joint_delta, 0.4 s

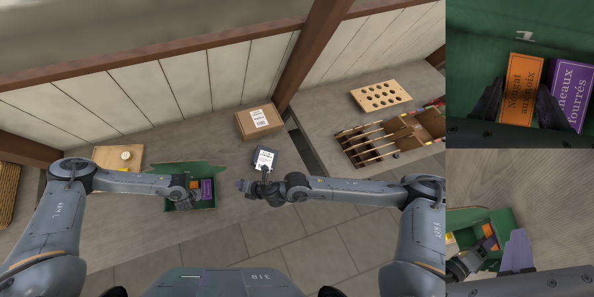R joints 61 53 -108 131 -24 -37 -35, 312 -72 140, 27 49 -83, -11 -84 -54, 0. L joints 61 35 -118 115 -52 -54 -15, 292 154 22, 26 2 -96, 7 -100 0, 51. Torso joints 774. Base. Head 0 69. Camera 216 0 841, 36 0 -93, 0 -100 0

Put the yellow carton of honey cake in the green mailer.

R499500500499501500499500 L520506534564382500604500 T501 B500500500
